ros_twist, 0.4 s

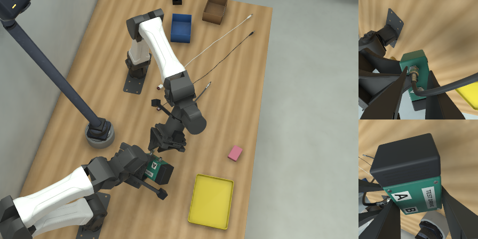R 212 -128 952, 15 60 -78, -20 -76 -62, 60. L 215 -69 970, -28 -63 -72, 82 24 -52, 32. Camera 351 -604 2168, -6 48 -88, 98 20 4

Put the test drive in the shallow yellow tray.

right_twist: {linear: {x: 0.000, y: 0.000, z: 0.000}, angular: {x: 0.00, y: 0.00, z: 0.00}}
right_gripper: {position: 0.050}
left_twist: {linear: {x: 0.000, y: 0.002, z: 0.026}, angular: {x: -0.36, y: -1.62, z: -1.24}}
left_gripper: {position: 0.032}
